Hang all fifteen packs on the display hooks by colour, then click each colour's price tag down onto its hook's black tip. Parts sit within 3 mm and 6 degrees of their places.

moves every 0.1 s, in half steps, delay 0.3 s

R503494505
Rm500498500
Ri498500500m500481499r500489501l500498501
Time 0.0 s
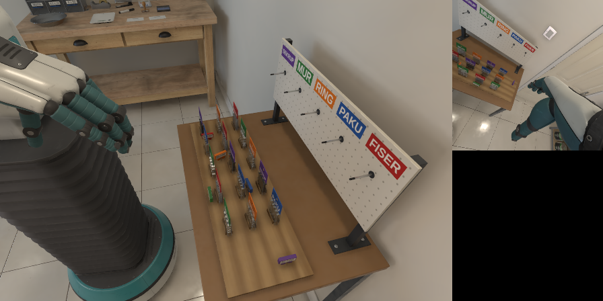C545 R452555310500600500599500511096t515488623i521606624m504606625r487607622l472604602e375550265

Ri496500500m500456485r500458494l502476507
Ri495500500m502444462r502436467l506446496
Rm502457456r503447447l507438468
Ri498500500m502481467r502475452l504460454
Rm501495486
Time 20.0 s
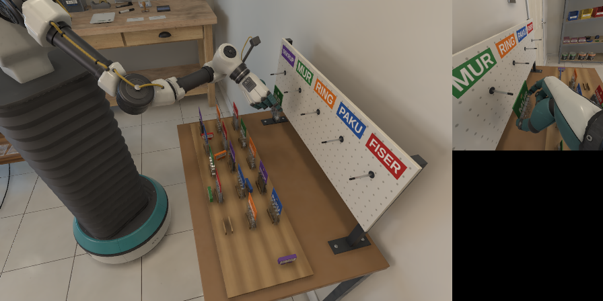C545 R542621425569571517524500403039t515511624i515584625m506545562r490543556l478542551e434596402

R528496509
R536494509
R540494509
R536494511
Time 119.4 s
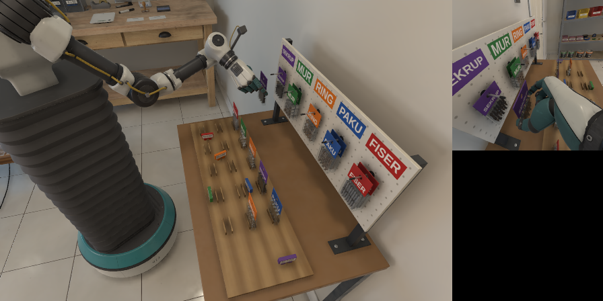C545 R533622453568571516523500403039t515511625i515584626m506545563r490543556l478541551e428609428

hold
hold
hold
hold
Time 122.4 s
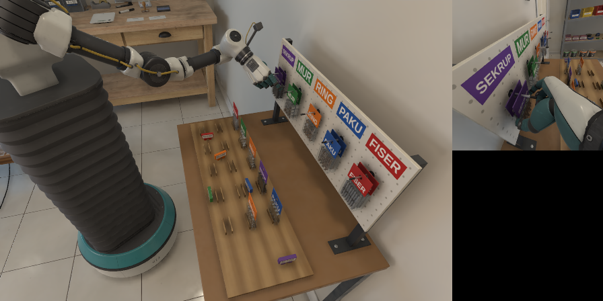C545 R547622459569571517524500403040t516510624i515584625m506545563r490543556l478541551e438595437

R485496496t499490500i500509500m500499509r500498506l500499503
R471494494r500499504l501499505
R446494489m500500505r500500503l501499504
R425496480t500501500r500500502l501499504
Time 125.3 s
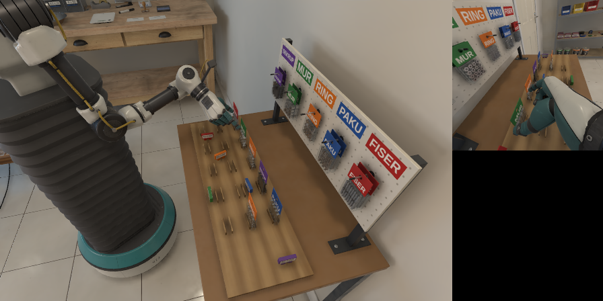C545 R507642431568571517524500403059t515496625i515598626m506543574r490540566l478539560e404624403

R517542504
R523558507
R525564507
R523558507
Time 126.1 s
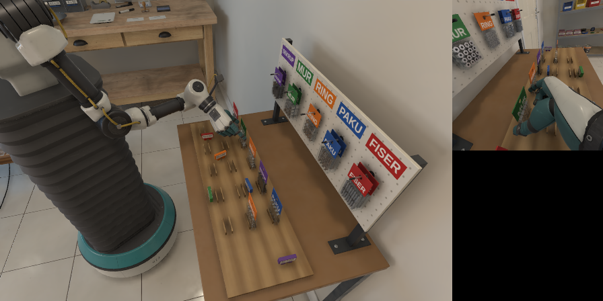C545 R513657432569571517524500403059t515496625i515598626m506543574r490540566l478539560e407623406

hold
R498498500
hold
hold
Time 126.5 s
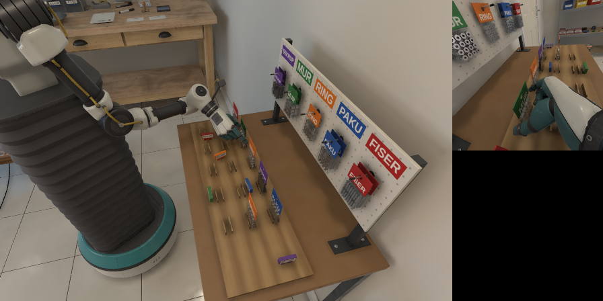C545 R515661433569571517524500403059t515496625i515598626m506543574r490540566l478539560e409623407

R500498500t500511500i500489500
R500500500
Rt500510500i500490500
Rt500509499i500491499
Rt500504500i500496500m500500499l501500499
Rt501511499i501489499m500500497r500501498l501500497
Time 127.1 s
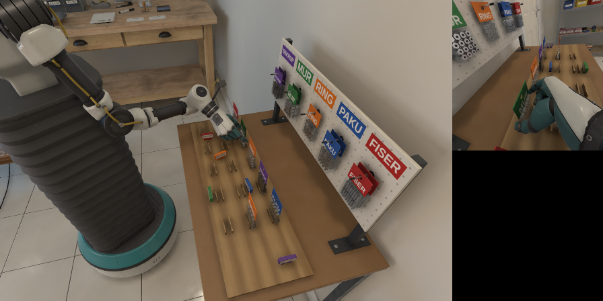C545 R515662432568571517524500403045t515506625i515588626m506543574r490540566l478539560e409623407

Rt501519498i502481498r500500497
R498494500t501521498i502480498m500500497
R498486500500500498500t501523497i502477497m500500497r500500497l501500497
R498474500m500500497r500500497
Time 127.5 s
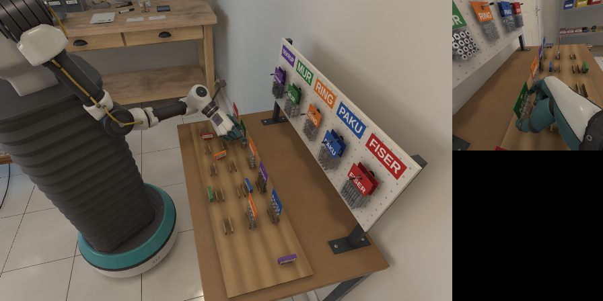C545 R515662432568571517524500403039t515509624i515584625m506543572r490540565l479539558e409623407

R498450500t502523497m500500497
R504428499m500500497r500500497l500500498
R522410495
R541404490m500500497r500501497l500500498
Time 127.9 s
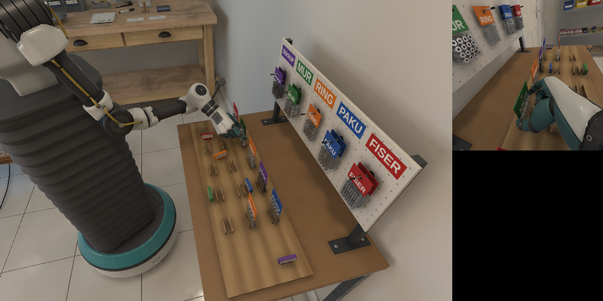C545 R515659432569570517524500403038t515510624i515583625m506544569r490540561l479539555e409623407

R560408484
R572416482
R574422480m500501498r499501499l500501499
R566430483
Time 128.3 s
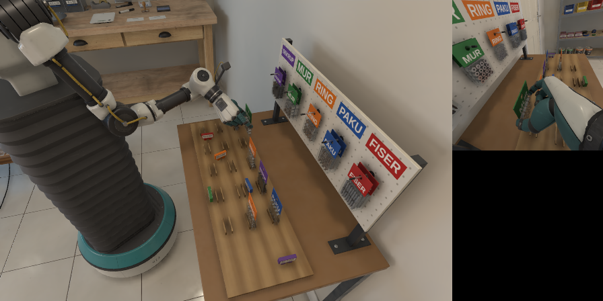C545 R521642431569570517524500403038t515510624i515583625m506544565r490540558l479539553e413621405

R552442485
R541452488m500501499r500501499l500501499
R529462490
R519472493
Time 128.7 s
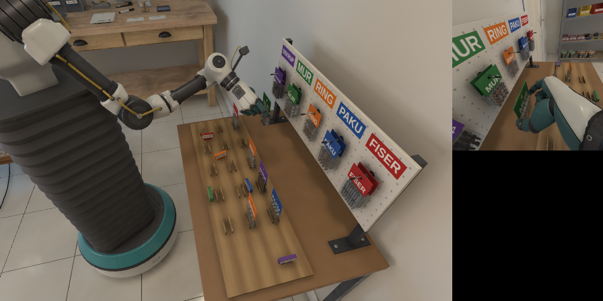C545 R535628427569570517524500403039t515510624i515583625m506544563r490541557l479540552e427615405

R512482496
R506488499
hold
hold
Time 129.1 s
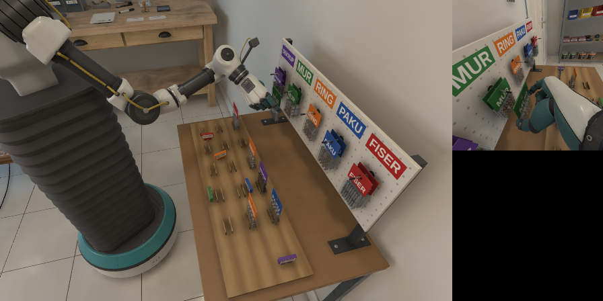C545 R541622425569571517524500403039t515510624i515583625m506545563r490542556l478541551e433610406

hold
hold
hold
R496496499
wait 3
R505494503
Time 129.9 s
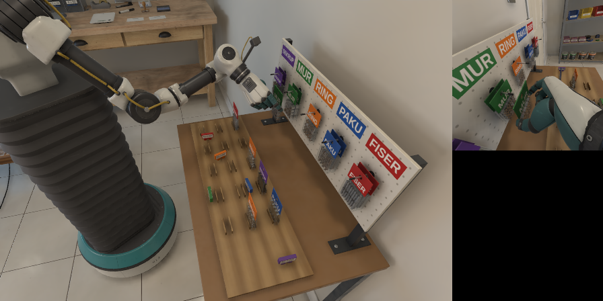C545 R542621425569570517524500403039t515510624i515583625m506545563r490542556l478541551e434610406

R515494506500500502500
R523494509
R525494509
R523494509
R521496507
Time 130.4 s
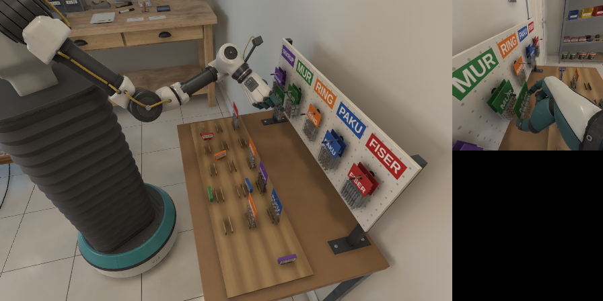C545 R544621426568571517524500403039t515510624i515583625m506545563r490542556l478541551e435609407

R517498504
R508500503
hold
R498496500
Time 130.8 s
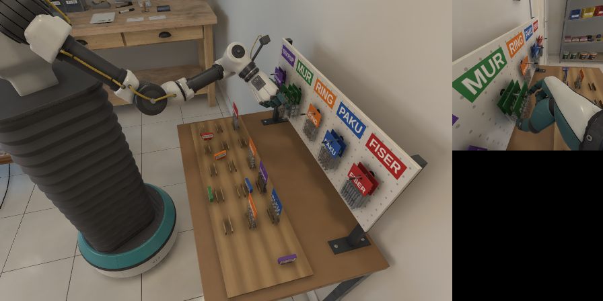C545 R550621427568571517524501403039t515510624i515583625m506545563r490542556l478541551e439605411

Rt503523497r500501499l500501500
hold
hold
R496498501t501512499i501488499
